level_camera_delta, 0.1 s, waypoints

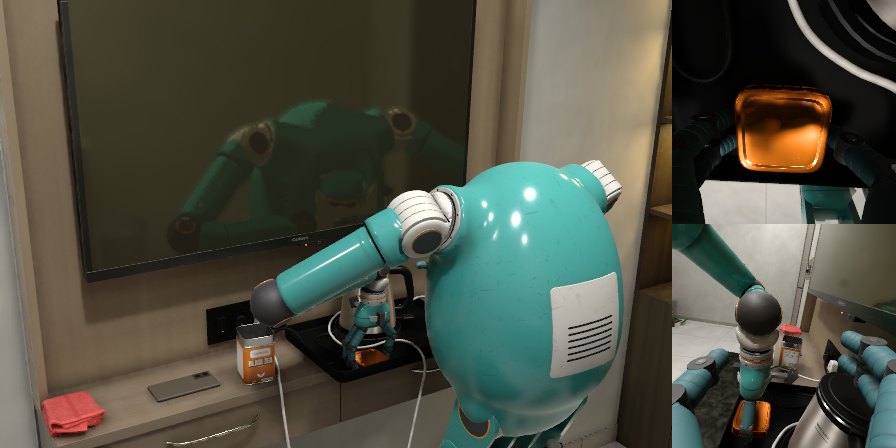R 172 649 1779, -86 0 -52, -51 -20 84, 99, tips 0 -59 146, 12 57 147, -12 58 147. L 86 877 1684, -2 100 1, 86 1 51, 74, tips 0 44 145, 12 -47 146, -12 -47 146. Camera 896, 0 31 95, 100 -1 0

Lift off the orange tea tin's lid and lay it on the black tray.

R500500500500500500501t500499500i500500500m500500500 L500502499501500499486t500494499i500505500m500505500
